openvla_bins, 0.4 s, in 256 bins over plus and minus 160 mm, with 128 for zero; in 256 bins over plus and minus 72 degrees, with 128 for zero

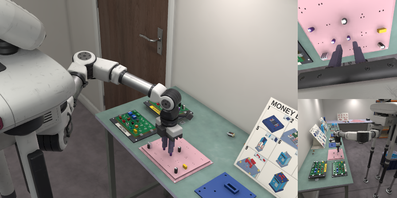R 75 191 1390, -1 85 53, 57 44 -69, 28. Base. Camera 953, 1 -85 -53

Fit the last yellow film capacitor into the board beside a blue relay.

167 155 94 128 128 128 65 128 128 128
